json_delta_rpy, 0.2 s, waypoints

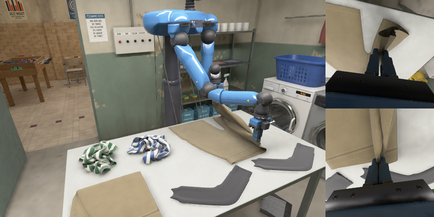R 624 -315 921, 0 0 -100, 51 86 0, 7. L 304 -69 991, 21 -12 -97, 50 86 0, 11. Base. Camera 749 -1291 1476, -56 73 -39, 80 59 -3

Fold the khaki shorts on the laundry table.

{"right": {"position": {"x": 0.0, "y": 0.2, "z": 0.2}, "rotation": {"roll": 0.1, "pitch": -0.1, "yaw": 0.0}, "grip": 0.05}, "left": {"position": {"x": -0.1, "y": 0.5, "z": 0.1}, "grip": 0.06}, "base": {"forward": -19.5, "left": -34.4, "turn_left": 0.0}}
